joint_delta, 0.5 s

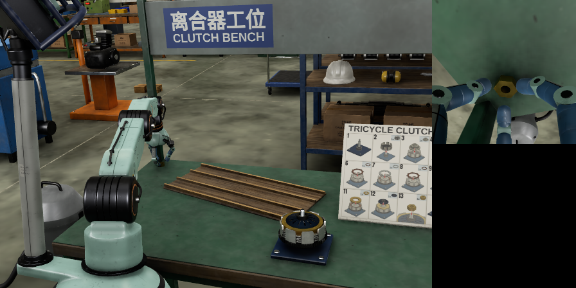R joints -19 63 29 -3 66 -105, 689 251 27, 20 7 -98, -56 83 -5, 35, tips 0 -26 146, 22 13 145, -21 13 145. Torso joints 205. Base. Camera -990 -679 772, 87 35 -34, 35 -93 -7

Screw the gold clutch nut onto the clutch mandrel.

R501515479501511499497t500504501i498498502m502498502 B500500500
